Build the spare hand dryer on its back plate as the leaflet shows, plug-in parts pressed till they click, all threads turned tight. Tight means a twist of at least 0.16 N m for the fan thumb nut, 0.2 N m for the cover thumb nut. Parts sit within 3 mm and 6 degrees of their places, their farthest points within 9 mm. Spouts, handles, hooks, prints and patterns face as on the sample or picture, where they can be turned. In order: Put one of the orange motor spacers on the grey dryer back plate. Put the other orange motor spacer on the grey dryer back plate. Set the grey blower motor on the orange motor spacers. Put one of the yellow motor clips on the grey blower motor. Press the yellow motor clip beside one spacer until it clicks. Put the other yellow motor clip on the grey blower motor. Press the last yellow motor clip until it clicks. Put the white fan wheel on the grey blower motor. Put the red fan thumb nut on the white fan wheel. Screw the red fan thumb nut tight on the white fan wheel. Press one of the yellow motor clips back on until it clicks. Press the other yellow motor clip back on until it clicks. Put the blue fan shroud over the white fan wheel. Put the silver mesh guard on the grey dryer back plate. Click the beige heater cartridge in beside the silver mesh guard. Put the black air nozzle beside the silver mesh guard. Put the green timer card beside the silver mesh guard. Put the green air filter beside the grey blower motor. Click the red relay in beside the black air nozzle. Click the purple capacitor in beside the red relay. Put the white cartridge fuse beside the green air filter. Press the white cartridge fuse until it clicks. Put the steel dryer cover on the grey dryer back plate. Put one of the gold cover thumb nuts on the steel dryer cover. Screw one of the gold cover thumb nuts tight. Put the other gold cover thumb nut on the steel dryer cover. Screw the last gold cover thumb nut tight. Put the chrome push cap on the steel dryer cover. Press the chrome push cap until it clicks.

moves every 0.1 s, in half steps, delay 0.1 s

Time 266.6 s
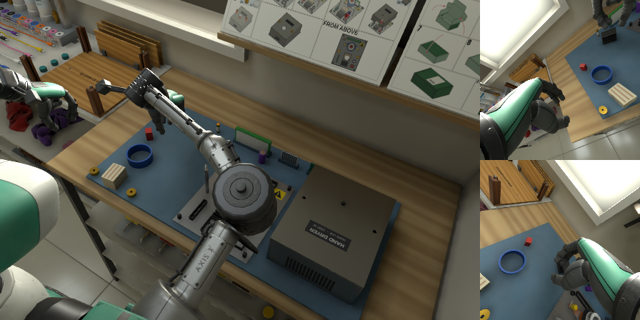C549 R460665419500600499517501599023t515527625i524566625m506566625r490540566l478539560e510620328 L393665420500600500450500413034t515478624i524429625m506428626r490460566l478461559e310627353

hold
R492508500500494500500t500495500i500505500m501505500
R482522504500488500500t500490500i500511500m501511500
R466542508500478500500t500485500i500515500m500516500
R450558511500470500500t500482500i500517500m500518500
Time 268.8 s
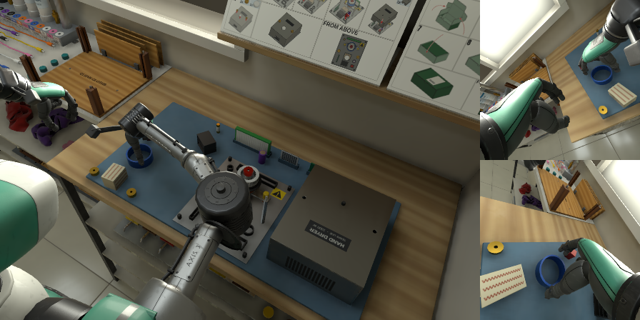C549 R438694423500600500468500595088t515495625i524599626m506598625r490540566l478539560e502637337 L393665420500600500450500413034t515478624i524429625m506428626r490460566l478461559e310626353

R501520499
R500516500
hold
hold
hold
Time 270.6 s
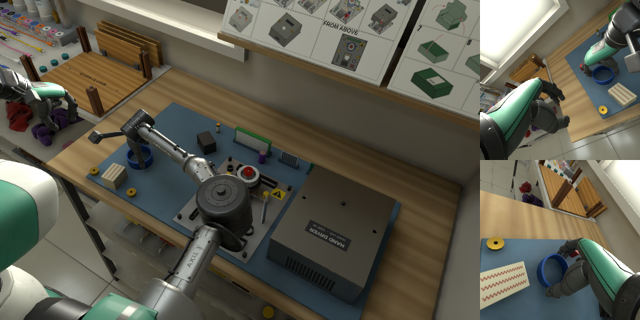C549 R438697423500600500468500595073t515498625i524585626m506586625r490540566l478539560e502639337 L393665420500600500450500413034t515478624i524429625m506428626r490460566l478461559e310626353

Rt500509501i499499500m500495500r500500498l501500498
Rt500513501i499497500m500493499r500500497
Rt500510501i500494500l501501497
Rm500494499r500500497
Rr500500497l501500497
Rl500500498
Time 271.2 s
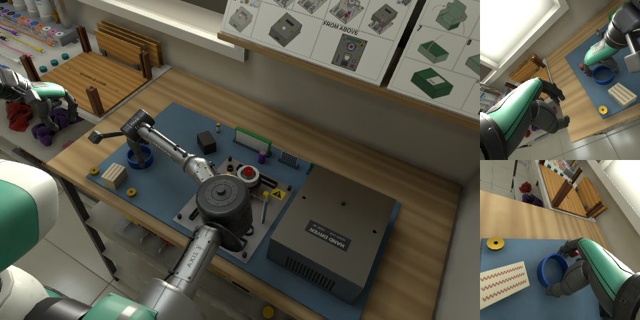C549 R438697423500600500468500595069t515501625i524585626m506584625r490540562l479540556e502639337 L393665420500600500450500413034t515478624i524429625m506428626r490460566l478461559e310626353

Rr500500497l500500498
Rl500500498
R501494499
R501482499r500501498l500501498
R510464496
R529448489501502499500e524470485
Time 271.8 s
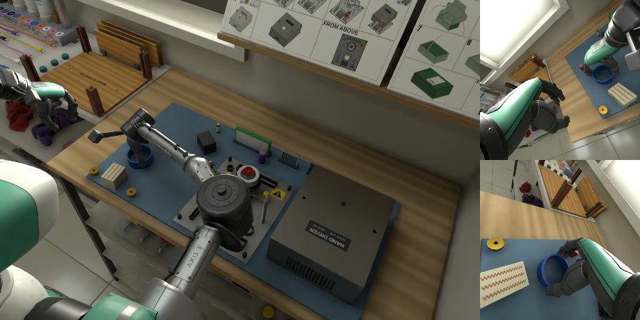C549 R438695423500600500468500595069t515501625i524585626m506584625r491541558l479540553e503638336 L393665420500600500450500413034t515478624i524429625m506428626r490460566l478461559e310626353

R553440480500504500500r499501498l500501499e543464473
R571438474500504500500
R581438470500504500500
R584438470499506499500
R584440470497506500500
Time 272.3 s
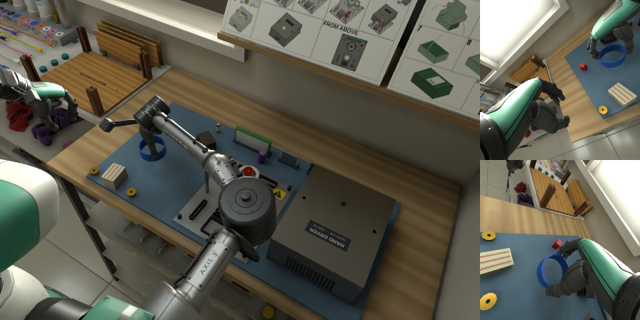C549 R454679417500600501471499596069t515500625i524585626m506584625r490542556l478541551e516630326 L393665420500600500450500413034t515478624i524429625m506428626r490460566l478461559e310627353

R586444468497506500500e549480448
R589448468500506500500e548480443
R593456467500506500500
R596466464499506499500
R599476464499506499500
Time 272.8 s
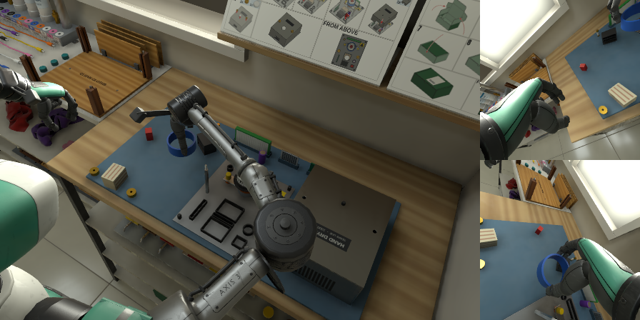C549 R477666409500600501477499597069t515500625i524585626m506584625r490542556l478541551e529627312 L393665420500600500450500413034t515478624i524429625m506428626r490460566l478461559e310626353

R599484464500506500500
R600494466499506501500e534506440
R600500466497506500500
R601502464499506499500
R590514467500506500500
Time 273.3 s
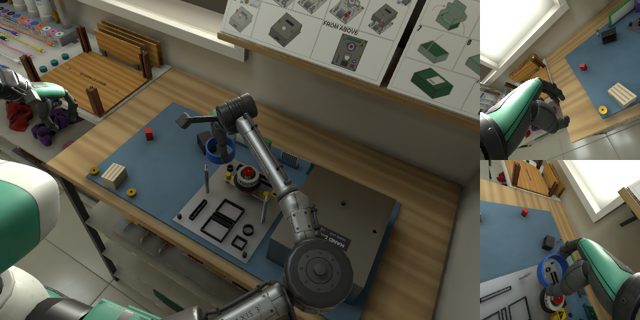C549 R503664399500600500482500598069t515501625i524585626m506584625r490542556l478541551e538630296 L393665420500600500450500413034t515478624i524429625m506428626r490460566l478461559e310627353

R571534474500504500500
R546552484
R520564492499502499500
R504560499e503510492
R500546500
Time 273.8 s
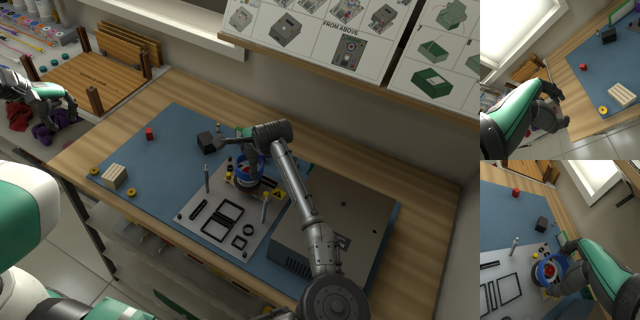C549 R516674394500600500485500599069t515501625i524585626m506584625r490542556l478541551e540635289 L393665419500600500450500413034t515478624i524429625m506428626r490460566l478461559e310627353

R500524500
hold
R499508499
hold
hold
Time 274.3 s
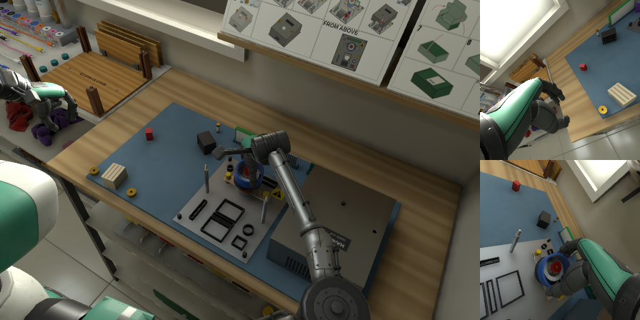C549 R517680394501600501485499599069t515500625i524585626m506584625r490542556l478541551e541636289 L393665419500600500450500413034t515478624i524429625m506428626r490460566l478461559e310627353

hold
hold
hold
R497512503
R497516506496500501500
R496518507493500501500
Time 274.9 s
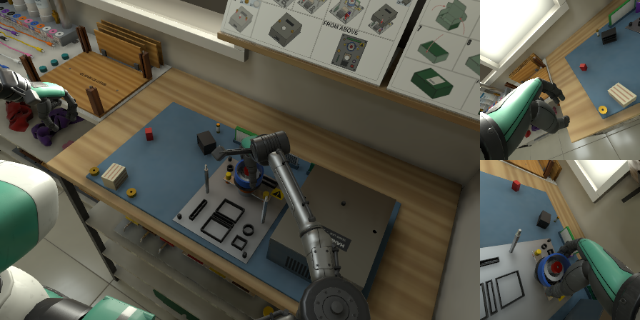C549 R516681395500600501485500599070t515499625i524585626m506584625r490542556l478541551e541636289 L393664419500600500450500413034t515478624i524429625m506428626r490460566l478461559e310627353

R496516507
R496508504
R497506500
R499506499
R500506500
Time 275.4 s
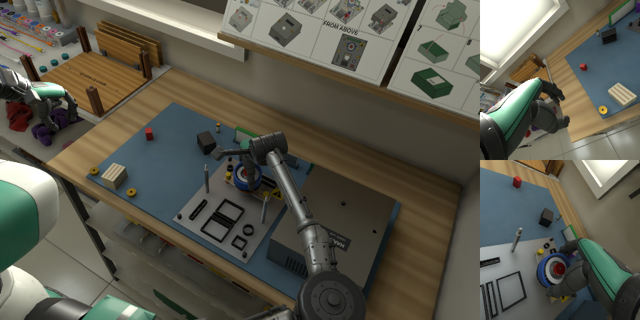C549 R516684395500600498485502599070t515499625i524585626m506584625r490542556l478541551e540637291 L393664419500600500450500413034t515478624i524429625m506428626r490460566l478461559e310627353

R499506501
R499504501
hold
R500502500t501511501m500496500r500501500l500500499
hold
hold
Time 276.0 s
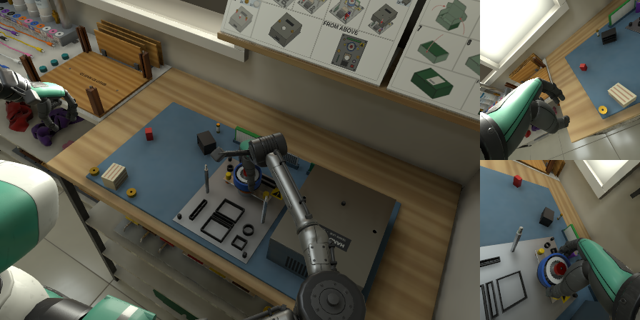C549 R516684396500600498485502599070t514499625i524584626m506584625r490542556l478542551e540637291 L393664419500600500450500413034t515478624i524429625m506428626r490460566l478461559e310627353

R500504500
R500506500
R500506500
hold
hold
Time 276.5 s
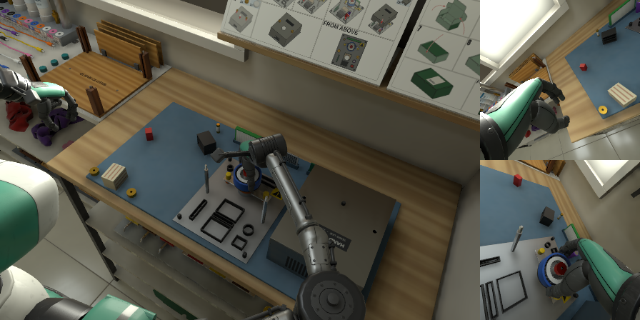C549 R516685396500600498485502599069t514500625i524584626m506584625r490543556l478541551e540637291 L393665419500600500450500413034t515478624i524429625m506428626r490460566l478461559e310627353

hold
Rt501505501i500498500m500498500
Rt500499500i500499500m500499500
Ri500501500m500501500
Rt500499500i500502500m500502500
Rt500498500i500503500m500503500
Rt500497500i500503500m500503500
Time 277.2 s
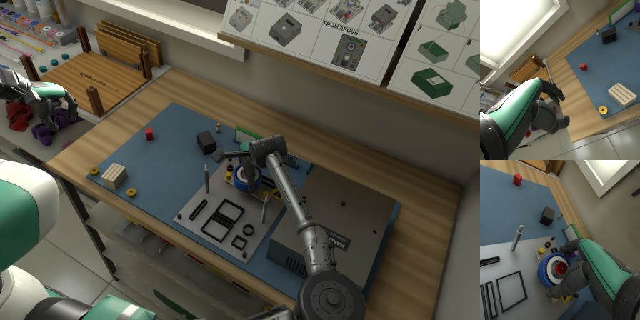C549 R516686396500600498485502599073t514498625i524586626m506586625r490543556l478541551e540637291 L393665420500600500450500413034t515478624i524429625m506428626r490460566l478461559e310627353

Rt500498500i500503500m500503500
Ri500507500m500508500r500498503l500499501
Rt501501500r500498506l501498505
Rt501503500m500506500r500499504l501499504
Rr500500503l501499506
